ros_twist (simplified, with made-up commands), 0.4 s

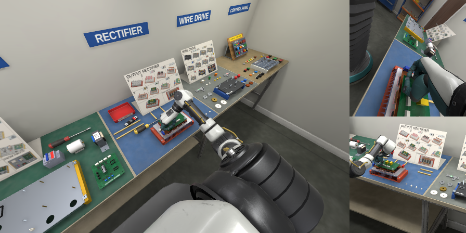R 426 -307 82, 1 9 -100, 17 98 9, 1, tips 17 35 106, 19 57 108, 6 44 71, -10 41 62, -22 40 57. Base. Head -39 48. Camera 52 -56 698, 52 -42 -75, -63 -77 0

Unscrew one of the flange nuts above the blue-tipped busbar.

twist: {linear: {x: 0.000, y: 0.001, z: 0.000}, angular: {x: -0.01, y: 0.01, z: -0.13}}
gripper: {position: 0.007}
thumb: {thumb_x: 0.000, thumb_y: -0.005, thumb_z: 0.002}
index: {index_x: 0.000, index_y: 0.005, index_z: 0.000}
middle: {middle_x: 0.000, middle_y: 0.000, middle_z: 0.007}
ring: {ring_x: 0.000, ring_y: 0.000, ring_z: 0.005}
little: {little_x: -0.001, little_y: 0.000, little_z: 0.004}
cmd_vel: {linear: {x: 0.000, y: 0.000}, angular: {z: 0.000}}
head: {pan: 0.00, tilt: 0.00}
